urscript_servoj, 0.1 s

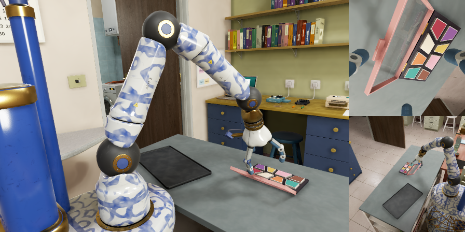R joints 23 19 -5 116 24 27 -39, 509 -188 132, 38 -2 -93, 91 -14 38, 113, tips 0 -65 146, 56 32 147, -56 32 147. Torso joints 476. Base. Camera -246 -517 506, 69 68 -25, 69 -72 -6
servoj([0.4053, 0.3231, -0.0853, 2.0206, 0.4161, 0.4772, -0.6725])
rq_move(53)
set_thumb([0.000, -0.065, 0.146])
set_index([0.056, 0.032, 0.147])
set_middle([-0.056, 0.032, 0.147])
set_torso([0.476])
set_base([0.000, 0.000, 0.0000])

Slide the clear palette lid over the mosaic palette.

servoj([0.5752, 0.3003, 0.0794, 2.1473, 0.6115, 0.3118, -0.9662])
rq_move(52)
set_thumb([0.000, -0.064, 0.146])
set_base([0.000, 0.000, -0.0002])
